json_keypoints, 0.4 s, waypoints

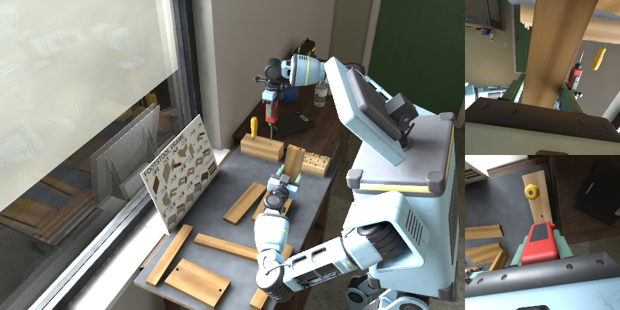R 600 -366 1091, 0 0 -100, 2 -100 0, 42. L 413 -120 1012, 3 -100 1, 99 3 11, 64. Base. Camera 37 1062 2078, 37 -69 -62, -89 -45 -4
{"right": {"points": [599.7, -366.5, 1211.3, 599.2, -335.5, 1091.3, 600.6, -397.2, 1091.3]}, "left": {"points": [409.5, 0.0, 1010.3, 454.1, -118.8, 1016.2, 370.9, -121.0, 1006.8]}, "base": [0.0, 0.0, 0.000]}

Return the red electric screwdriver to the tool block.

{"right": {"points": [599.4, -366.4, 1212.0, 599.0, -340.3, 1092.0, 600.2, -392.2, 1092.0]}, "left": {"points": [406.7, 1.6, 1004.1, 447.1, -117.2, 1007.1, 373.3, -119.4, 1006.8]}, "base": [-0.1, -0.3, 0.000]}
